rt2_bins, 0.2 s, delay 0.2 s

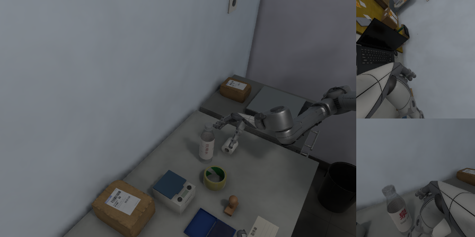R 449 -520 136, 70 13 -71, 18 -98 0, 104, tips 9 -10 133, 25 112 135, 7 112 135, -11 113 131. L 665 25 404, 25 -97 2, -89 -22 40, 104, tips 9 10 133, 25 -112 135, 7 -113 135, -11 -113 131. Camera 752 195 877, -12 -75 -65, -99 16 -1

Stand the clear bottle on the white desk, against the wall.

0 145 129 117 128 128 128 30 129 128 129 128 132 128 128 127 128 128 127 128 128 128 128 128 128 128 0 128 128 128 128 128 128 128 128 128 128 128 128
